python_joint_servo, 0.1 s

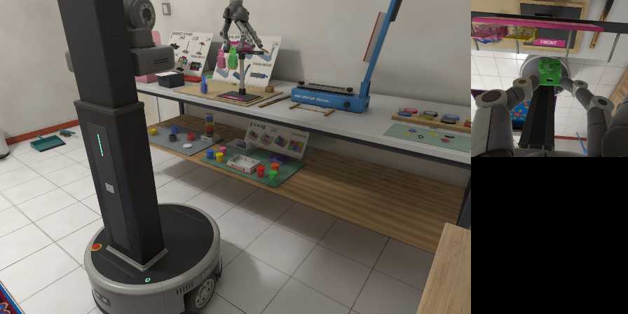R joints -5 21 -20 109 -8 67 55, 523 -94 1044, -9 5 -99, -6 -100 -4, 32, tips 0 -28 176, 30 127 155, 0 27 179, -30 126 155. Torso joints 801. Base. Camera -726 -960 1211, 74 51 -43, 56 -83 -2
arm.servo_j([-0.084, 0.370, -0.354, 1.903, -0.145, 1.171, 0.954])
arm.gripper.move(0.032)
arm.move_thumb(0.000, -0.028, 0.176)
arm.move_index(0.030, 0.127, 0.155)
arm.move_middle(0.000, 0.027, 0.179)
arm.move_ring(-0.030, 0.126, 0.155)
torso.move(0.801)
base.move(0.000, 0.000, 0.000)

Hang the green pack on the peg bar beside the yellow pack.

arm.servo_j([-0.049, 0.427, -0.359, 1.856, -0.125, 1.154, 0.928])
arm.gripper.move(0.017)
arm.move_thumb(0.000, -0.023, 0.174)
arm.move_middle(0.000, 0.020, 0.178)
